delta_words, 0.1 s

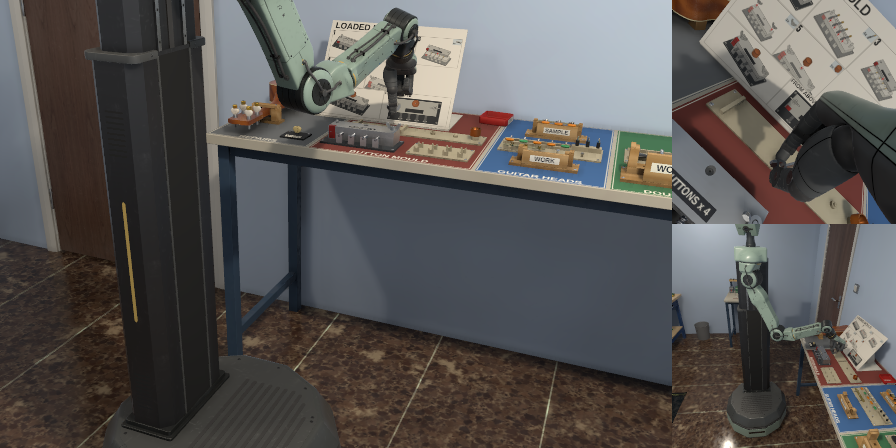R 164 467 1890, 1 100 0, 17 0 99, 1, tips 19 41 148, 21 70 150, 8 54 76, -13 51 68. Base. Camera 555, 1 40 92, 100 -2 0

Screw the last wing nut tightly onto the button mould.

R left 45 down 2 ccw 9 tipleft 1 close 1t502517494i503481493m500500500r500500500 B500500500
